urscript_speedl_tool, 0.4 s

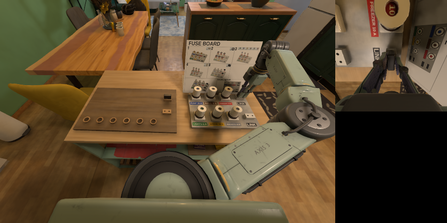R 442 471 486, 0 100 0, 1 0 100, 19. Base. Head 1 53. Camera 537, 0 80 60, 100 0 0

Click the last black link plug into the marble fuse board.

speedl(in_tool([0.000, -0.001, 0.000, 0.00, 0.00, 0.00]), a=5)
rq_move(187)
set_base([0.000, 0.000, 0.000])
set_head([0.00, 0.00])
